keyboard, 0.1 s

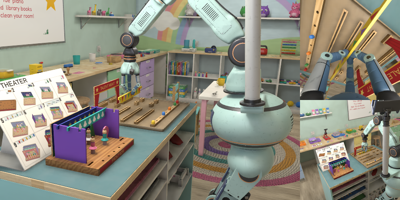R -90 341 1474, 1 100 0, -94 1 35, 1, tips 0 -12 146, 4 4 145, -7 4 144. Base. Camera 476, 1 25 97, 100 -2 0

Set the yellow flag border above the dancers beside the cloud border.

> a4 r10 s20 z12
